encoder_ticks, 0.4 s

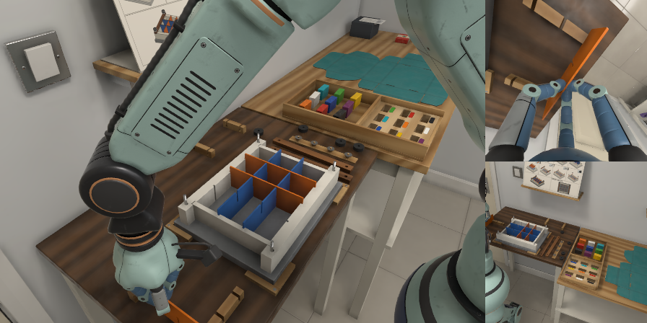R joints -35 29 104 -6 41 -51, 387 281 68, -1 1 -100, 1 100 1, 0, tips 0 -9 146, 5 4 145, -5 4 146. Torso joints 279. Base. Camera 115 436 554, 46 -65 -61, -82 -57 -2
1654,2377,3236,1982,2512,1473,0,0,-9,146,5,4,145,-5,4,146,279,0,0,2048

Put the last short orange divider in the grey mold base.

1683,2300,3258,1993,2564,1433,22,0,12,132,-19,-11,125,19,-11,125,279,0,0,2048
